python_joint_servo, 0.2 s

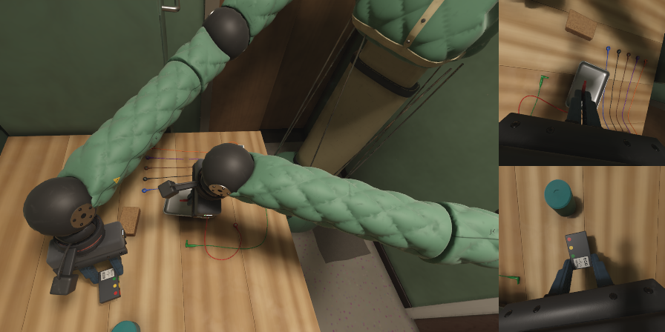R joints 53 5 -41 43 -133 75 -47, 1017 -43 55, 9 27 -96, 92 -38 -2, 34. L joints 56 25 -77 88 -116 67 -157, 798 -46 104, 9 -33 -94, -61 -77 21, 4. Torso joints 883. Camera 960 161 636, -51 -29 -81, -69 69 19
right.servo_j([0.921, 0.092, -0.722, 0.744, -2.315, 1.308, -0.826])
right.gripper.move(0.034)
left.servo_j([0.977, 0.437, -1.342, 1.538, -2.021, 1.168, -2.746])
left.gripper.move(0.004)
torso.move(0.883)

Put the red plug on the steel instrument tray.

right.servo_j([0.931, 0.070, -0.740, 0.671, -2.341, 1.263, -0.826])
right.gripper.move(0.000)
left.servo_j([1.006, 0.399, -1.432, 1.570, -2.146, 1.209, -2.790])
left.gripper.move(0.000)
torso.move(0.882)
